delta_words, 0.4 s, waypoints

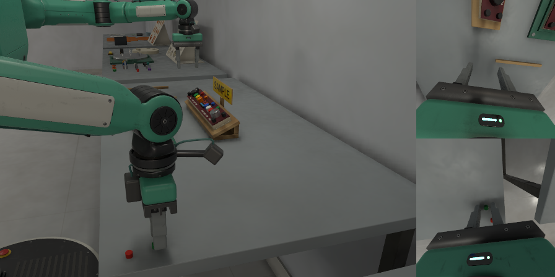R -80 355 461, 0 100 -1, 27 -1 -96, 24. L -80 234 1369, 0 100 1, -98 0 -21, 60. Base. Camera 1179, 0 37 93, 100 0 0

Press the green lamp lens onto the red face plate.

R down 7 near 1 ccw 1 L right 0 tipaway 0 B500500500
